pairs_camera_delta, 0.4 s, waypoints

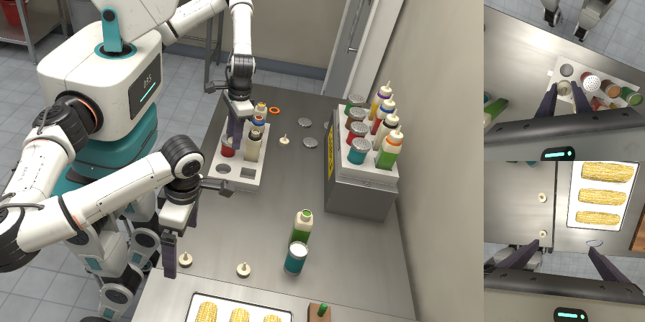R -131 185 868, -11 74 66, -21 63 -75, 128. L -26 -62 1248, -11 75 65, -35 -64 68, 36. Base. Camera 1780, 11 -75 -66

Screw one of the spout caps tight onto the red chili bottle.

R: position x=+1 y=+0 z=+1 rotation rx=-0.1 ry=+0.0 rz=+0.0 | L: position x=+52 y=-64 z=+50 rotation rx=+5.6 ry=-35.1 rz=-30.8 grip=-36
